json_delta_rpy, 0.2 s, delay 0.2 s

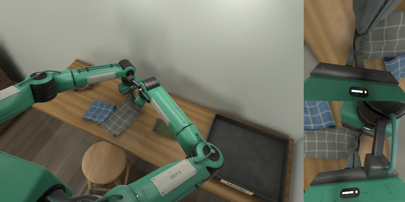R 668 -137 73, 21 35 -91, 97 -15 17, 2. L 715 -74 15, -6 -9 -99, -81 59 0, 7. Base. Camera 85 -393 927, 57 18 -80, 31 -95 0

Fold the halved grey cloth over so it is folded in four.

{"right": {"grip": 0.00}, "left": {"position": {"x": -0.5, "y": 0.2, "z": 3.0}, "rotation": {"roll": -0.2, "pitch": 0.0, "yaw": 0.2}, "grip": 0.02}}
